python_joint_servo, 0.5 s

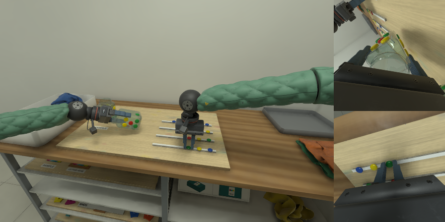R joints 109 17 -109 106 -76 75 -104, 669 103 838, 0 -3 -100, -14 99 -3, 19. L joints 103 88 -108 117 144 -29 -17, 699 425 900, 55 -76 -34, 43 61 -67, 100. Torso joints 475. Camera 147 34 1265, 85 27 -45, 31 -95 0
right.servo_j([1.905, 0.302, -1.897, 1.853, -1.329, 1.301, -1.816])
right.gripper.move(0.019)
left.servo_j([1.797, 1.544, -1.893, 2.040, 2.515, -0.501, -0.302])
left.gripper.move(0.100)
torso.move(0.475)

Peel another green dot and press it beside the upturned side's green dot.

right.servo_j([1.930, 0.289, -1.860, 1.819, -1.276, 1.324, -1.882])
right.gripper.move(0.000)
left.servo_j([1.797, 1.546, -1.893, 2.041, 2.520, -0.500, -0.307])
left.gripper.move(0.090)
